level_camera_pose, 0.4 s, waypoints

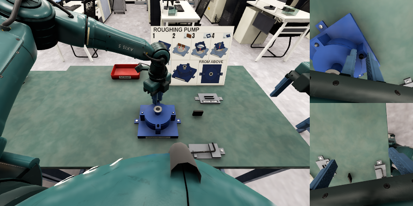R 397 292 237, 0 100 0, 0 0 -100, 110. L 11 410 378, 0 100 -2, 69 1 73, 22. Base. Head 10 49. Camera 487, 0 75 66, 100 0 0
R599573309500600500500500400110 L503602345500600498569501573022 B500500500 E500500

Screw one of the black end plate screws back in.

L503602345500600499499501600000
